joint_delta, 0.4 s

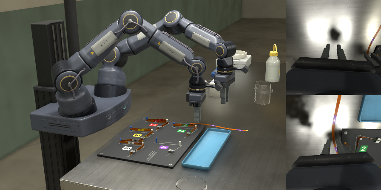R joints -42 66 -36 72 17 57 6, 547 -1 870, 0 -1 -100, 10 -100 1, 20. L joints 6 58 25 61 -43 72 17, 620 162 907, 0 0 -100, -14 -99 0, 24. Torso joints 517. Base. Camera 1001 -1479 1454, -41 86 -29, 91 41 -4

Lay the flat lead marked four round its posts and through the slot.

R489493504538501471501500 L500499500502500499501500 B500500500
